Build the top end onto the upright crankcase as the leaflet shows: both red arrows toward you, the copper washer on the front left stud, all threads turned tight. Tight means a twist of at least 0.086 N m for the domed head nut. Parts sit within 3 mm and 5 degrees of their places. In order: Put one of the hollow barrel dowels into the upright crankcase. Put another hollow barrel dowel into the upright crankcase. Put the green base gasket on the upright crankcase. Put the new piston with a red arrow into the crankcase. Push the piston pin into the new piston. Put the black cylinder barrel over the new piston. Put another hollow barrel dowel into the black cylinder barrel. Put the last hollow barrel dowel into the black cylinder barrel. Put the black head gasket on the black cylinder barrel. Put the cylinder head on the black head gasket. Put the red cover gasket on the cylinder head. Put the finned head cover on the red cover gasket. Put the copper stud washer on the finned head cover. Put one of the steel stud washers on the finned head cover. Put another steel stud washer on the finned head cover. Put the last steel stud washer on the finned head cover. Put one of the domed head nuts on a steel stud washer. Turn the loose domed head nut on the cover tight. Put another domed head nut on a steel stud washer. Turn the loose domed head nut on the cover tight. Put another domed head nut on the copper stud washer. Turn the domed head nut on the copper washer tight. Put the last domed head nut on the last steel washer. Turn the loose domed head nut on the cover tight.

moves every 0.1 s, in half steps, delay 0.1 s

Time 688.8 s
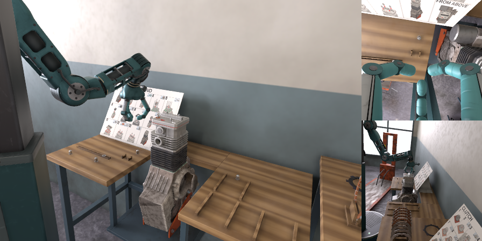C518 R452579480503600497566496425026t500479636i518511637m482511637e418535421

R418574494502436504500
R422576490502436504500
R428572486502438504500
R436566483500442504500
R450554485500454502500
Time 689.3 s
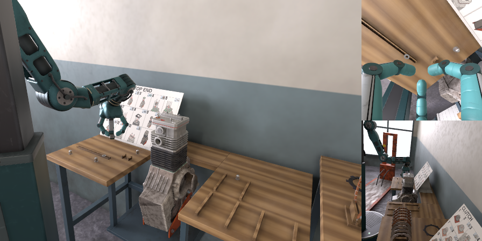C518 R430599478502600500597498474026t500479636i518511637m482511637e409539419

R466538489500468502500
R480520492500482502500
R492506496
hold
hold
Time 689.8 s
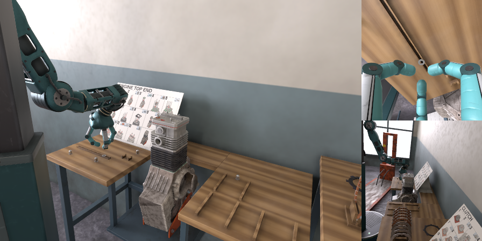C518 R422607476500600500600500500026t500479636i518511637m482511637e407539419

hold
R500510502
R500520500
R500532500
R500540500
